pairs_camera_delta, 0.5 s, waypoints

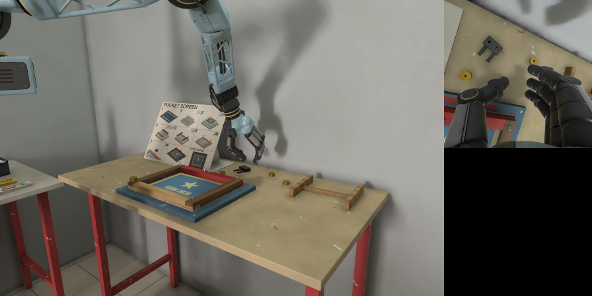R 107 27 1243, 37 82 44, 88 -16 -44, 34, tips 0 -30 175, 30 27 178, 0 28 178, -30 27 178. Camera 433, -2 -97 -25

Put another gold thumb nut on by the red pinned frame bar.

position x=+53 y=-6 z=+14 rotation rx=-16.3 ry=-29.4 rz=+0.0 grip=+1 thumb thumb_x=+0 thumb_y=+0 thumb_z=+0 index index_x=+0 index_y=+0 index_z=+0 middle middle_x=+0 middle_y=+0 middle_z=+0 ring ring_x=+0 ring_y=+0 ring_z=+0
